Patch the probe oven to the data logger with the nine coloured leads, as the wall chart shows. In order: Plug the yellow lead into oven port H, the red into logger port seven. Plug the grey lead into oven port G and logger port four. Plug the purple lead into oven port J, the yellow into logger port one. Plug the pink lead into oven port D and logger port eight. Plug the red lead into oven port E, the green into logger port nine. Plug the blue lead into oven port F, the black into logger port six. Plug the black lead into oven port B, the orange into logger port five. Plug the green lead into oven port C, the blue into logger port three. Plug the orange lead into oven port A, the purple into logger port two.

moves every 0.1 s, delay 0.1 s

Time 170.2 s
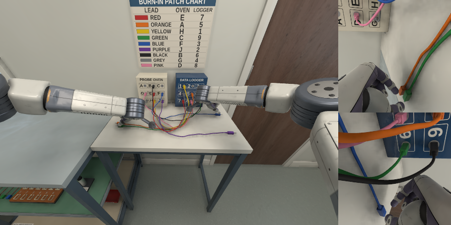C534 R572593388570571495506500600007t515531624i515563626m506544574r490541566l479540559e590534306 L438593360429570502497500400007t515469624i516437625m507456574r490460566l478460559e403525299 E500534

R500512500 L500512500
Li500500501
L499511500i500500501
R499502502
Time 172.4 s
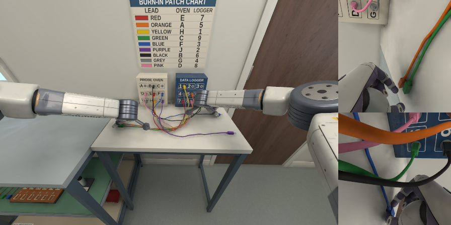C534 R572597388571571496506500600007t515531624i515562625m506544574r490541566l479540559e589536307 L431594360429570502497500400011t515471624i516435625m507456574r490460566l478460559e399526296 E500534

L497510500
hold
L500503502i499500500
L500502508
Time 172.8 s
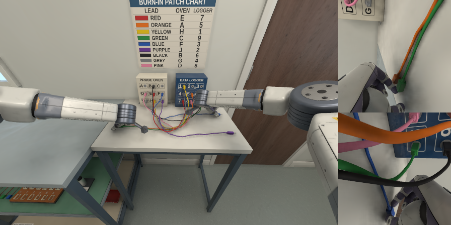C534 R572597388570571496506500600007t515531624i515562625m506544574r490541566l479540559e589536307 L430597359429570502497500400010t515471624i515436625m507456574r490460566l478460559e397528296 E500534

L501502514e507499504
L501502512i499498501
hold
L500501498i499496501
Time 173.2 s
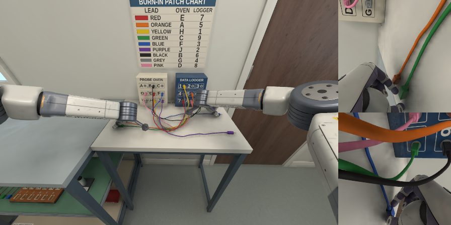C534 R572597389570571496506500600007t515531624i515562625m506544574r490541566l479540559e589536307 L430597363429570502497500400010t515471624i515437625m507456574r490460566l478460559e399528297 E500534

L501501493
L505501493
L508500497i500500499
L510500500i500501500
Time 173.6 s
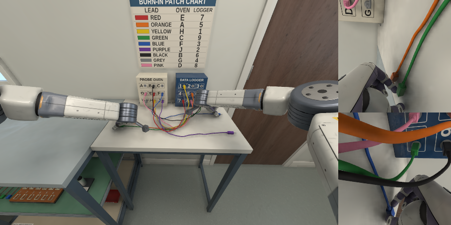C534 R572597388570571496506500600007t515531624i515562625m506544574r490541566l479540559e589536307 L431597361429570502497500400011t515471624i515434626m507456574r490460566l478460559e398528297 E500534

L510500501i500501500
L511500500
L511500500
L511500500
